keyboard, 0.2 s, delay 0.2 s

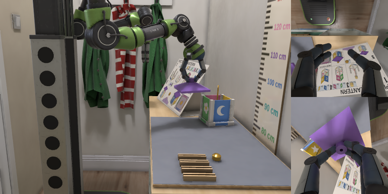R 210 171 1101, 2 99 14, -94 -2 34, 16, tips 0 -15 144, 12 19 146, -12 18 146. L 5 115 1420, 1 100 0, 10 0 99, 41, tips 0 30 145, 12 -28 147, -12 -28 146. Base. Camera 395, 0 23 97, 100 -1 0

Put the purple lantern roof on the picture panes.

R> d37 r7 w9 x15 L> x1
